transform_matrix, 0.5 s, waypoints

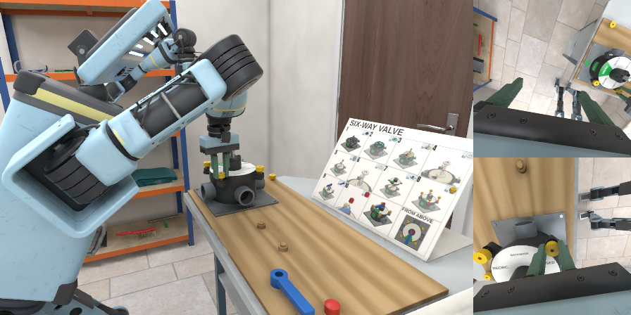R 443 -43 129, 0 1 -100, -100 -1 0, 24. L 489 317 345, 0 0 -100, 0 -100 0, 110. Base. Camera 59 -871 442, 45 85 -28, 88 -48 -3
right matrix: 0.015 -1.000 0.002 0.443 -1.000 -0.015 0.006 -0.043 -0.006 -0.003 -1.000 0.129; gripper: 0.024
left matrix: 1.000 0.002 0.001 0.489 0.002 -1.000 -0.001 0.317 0.001 0.001 -1.000 0.345; gripper: 0.110
base: 0.000 0.000 0.000

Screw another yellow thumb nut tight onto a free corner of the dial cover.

right matrix: 0.016 -1.000 0.002 0.444 -1.000 -0.016 0.006 -0.043 -0.006 -0.003 -1.000 0.131; gripper: 0.035
